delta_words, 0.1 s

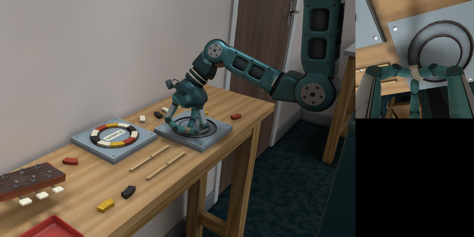R 45 475 866, 0 100 0, 98 0 19, 21, tips 0 -19 136, 16 10 136, -16 9 136. Base. Camera 508, 1 45 89, 100 -3 0

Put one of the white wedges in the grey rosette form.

R down 6 away 1 tipaway 0 close 15t500500500i497497498m502499499 B500500500
